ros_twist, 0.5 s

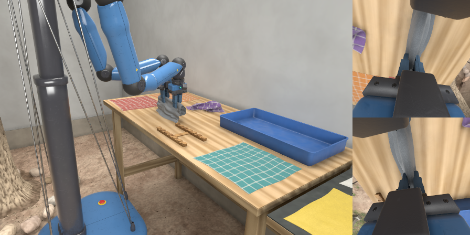R 484 -57 82, 3 9 -100, 100 0 3, 15. L 483 65 82, 4 -8 -100, -100 -1 -4, 16. Base. Camera -265 -1200 478, 52 79 -32, 84 -54 1

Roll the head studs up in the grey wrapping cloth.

right_twist: {linear: {x: 0.050, y: -0.001, z: 0.029}, angular: {x: 0.00, y: -0.04, z: 0.00}}
right_gripper: {position: 0.009}
left_twist: {linear: {x: 0.050, y: 0.000, z: 0.029}, angular: {x: 0.01, y: -0.04, z: 0.00}}
left_gripper: {position: 0.008}
cmd_vel: {linear: {x: 0.000, y: 0.000}, angular: {z: 0.000}}
